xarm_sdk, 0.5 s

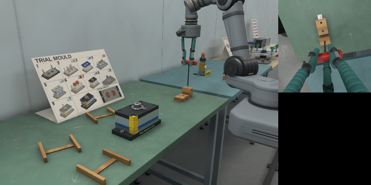R 501 -194 196, 0 1 -100, 86 51 0, 29. Base. Camera -65 922 411, 60 -74 -30, -77 -63 -1
arm.set_servo_cartesian([501.3, -194.0, 196.4, 179.8, -0.5, 120.7])
arm.set_gripper_position(195)
base.move(0.0, 0.0, 0.0)

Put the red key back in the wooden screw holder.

arm.set_servo_cartesian([502.1, -192.7, 186.4, 180.4, 0.3, 120.7])
arm.set_gripper_position(135)
